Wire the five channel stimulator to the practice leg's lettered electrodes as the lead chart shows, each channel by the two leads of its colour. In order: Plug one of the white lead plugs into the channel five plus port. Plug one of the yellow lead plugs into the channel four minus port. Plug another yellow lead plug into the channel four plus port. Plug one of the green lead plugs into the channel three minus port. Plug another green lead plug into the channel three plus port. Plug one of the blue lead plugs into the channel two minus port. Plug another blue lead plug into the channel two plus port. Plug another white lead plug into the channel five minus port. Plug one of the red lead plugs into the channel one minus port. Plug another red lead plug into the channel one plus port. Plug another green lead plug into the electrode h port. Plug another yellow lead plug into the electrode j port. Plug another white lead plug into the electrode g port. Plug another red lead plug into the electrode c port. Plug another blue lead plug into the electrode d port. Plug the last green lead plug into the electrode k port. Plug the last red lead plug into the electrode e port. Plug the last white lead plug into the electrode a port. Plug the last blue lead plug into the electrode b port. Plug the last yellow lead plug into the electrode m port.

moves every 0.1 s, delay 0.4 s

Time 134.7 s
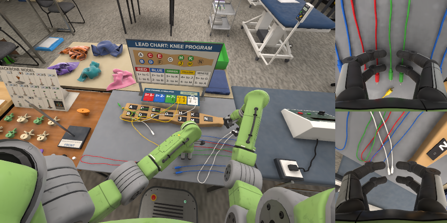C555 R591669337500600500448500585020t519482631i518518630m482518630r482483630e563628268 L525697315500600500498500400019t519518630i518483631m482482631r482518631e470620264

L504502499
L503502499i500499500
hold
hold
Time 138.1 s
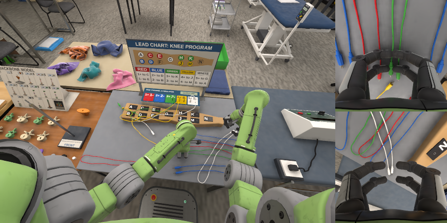C555 R591669337500600500448500585020t519482631i518518630m482518630r482483630e563627268 L521694316501600500498500400000t519507630i518496630m482490629r482510629e467619262

L487466542508491483500
L486470546511488478500
L485475547513487475500
L485479547514486473500
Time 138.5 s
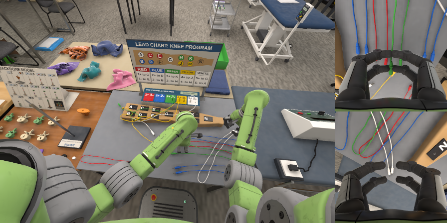C555 R591669337500600500448500585020t519482631i518518630m482518630r482483630e563628268 L520680321503600501499502400000t519507630i518496630m482490629r482510629e466614263

L486483546514486472500
L487486545515486472500i500528476
L487488545515485472500
L487490545515485472500
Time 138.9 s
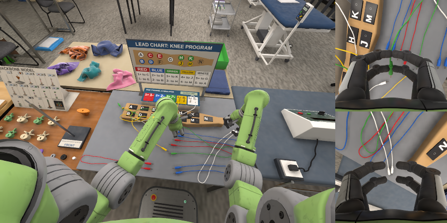C555 R591669337500600500448500585020t519482631i518518630m482518630r482483630e564628268 L516667340531594517516513402000t519507630i518496630m482490629r482510629e460615261

L488493544515485472500m500526481
L488495544515485472500
L488498544514485472500
L488500544514485472500
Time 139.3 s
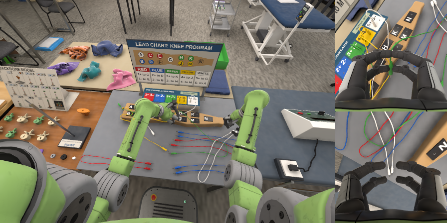C555 R591669337500600500448500585020t519482631i518518630m482518630r482483630e564628268 L511660360558569543542519411000t519507630i518496631m482490629r482510629e456621259

L489505542513486474500t500481485i500528475
L490510538511488479500m500526480
L492514528507491486500
L495516517503495493500
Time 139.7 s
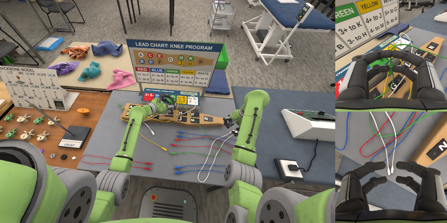C555 R591669337500600500448500585020t519482631i518518630m482518630r482483630e564628268 L507657380568533566566513426000t519507630i518496631m482490629r482510629e455629262

L499511507
hold
hold
hold
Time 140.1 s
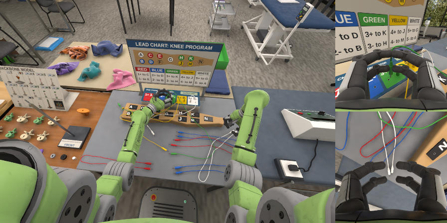C555 R591669336500600500448500585020t519482631i518518630m482518630r482483630e564628268 L502659396561502579579501439000t519506630i518495631m482490629r482510629e456638272

hold
hold
hold
L500500499
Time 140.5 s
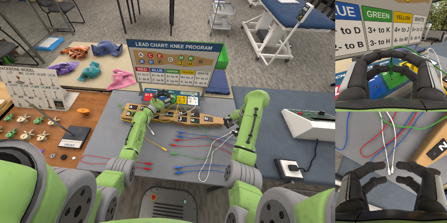C555 R591669336500600500448500585020t519482631i518518630m482518630r482483630e564628268 L502662399560500580580500440000t519506630i518495631m482490629r482510629e456639275

hold
hold
hold
L501500498
L502502498
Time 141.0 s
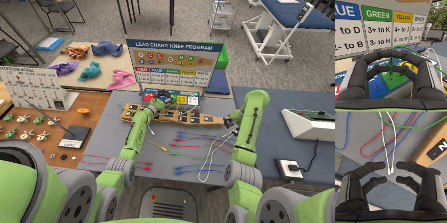C555 R591669336500600500448500585020t519482631i518518630m482518630r482483630e564628268 L502662399560500580580500440000t519506630i518495631m482490629r482510629e456639275

L501503498r500474480
L500503499
L500504499
L500506499
L500507499
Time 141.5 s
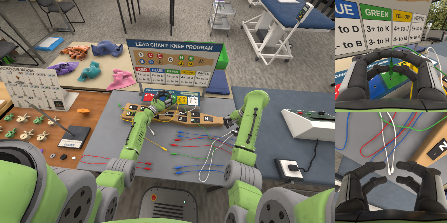C555 R591669336500600500448500585020t519482631i518518630m482518630r482483630e564628268 L503663398560500580580500440000t519506630i518495631m482490629r482510629e456639275

L499508498
L499509497
L499511497500500500500
L499511497
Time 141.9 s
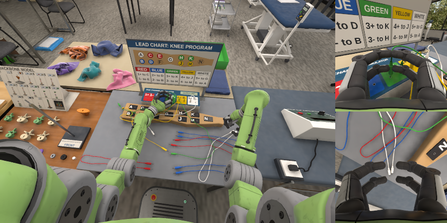C555 R591669337500600500448500585020t519482631i518518630m482518630r482483630e564628268 L503665398560500580580500440000t519506630i518495631m482490629r482510629e457640275

L499513497
L499514496
L499514496
L499511496
